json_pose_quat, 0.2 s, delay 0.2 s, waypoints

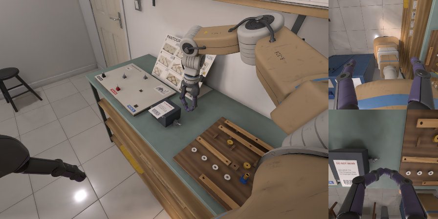R 434 -491 138, -1 1 -100, -100 0 1, 0, tips 0 -5 145, 0 6 146. L 281 47 351, -1 0 -100, 0 -100 0, 126, tips 0 75 146, 0 -74 147. Base. Head -40 42. Camera 82 -57 630, 57 -48 -67, -64 -77 0
{"right": {"position": [0.434, -0.491, 0.138], "rotation": [0.000, 0.705, -0.709, -0.006], "gripper": 0.000, "thumb": [0.000, -0.005, 0.145], "index": [0.000, 0.006, 0.146]}, "left": {"position": [0.281, 0.047, 0.351], "rotation": [0.002, -1.000, -0.001, 0.004], "gripper": 0.126, "thumb": [0.000, 0.075, 0.146], "index": [0.000, -0.074, 0.147]}, "base": [0.000, 0.000, 0.000], "head": [-0.700, 0.735]}

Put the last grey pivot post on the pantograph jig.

{"right": {"position": [0.440, -0.490, 0.107], "rotation": [-0.121, 0.542, -0.832, 0.023], "gripper": 0.041, "thumb": [0.000, -0.029, 0.146], "index": [0.000, 0.029, 0.147]}, "left": {"position": [0.282, 0.048, 0.351], "rotation": [0.000, -1.000, 0.000, 0.001]}, "base": [-0.001, 0.000, 0.000], "head": [-0.685, 0.737]}
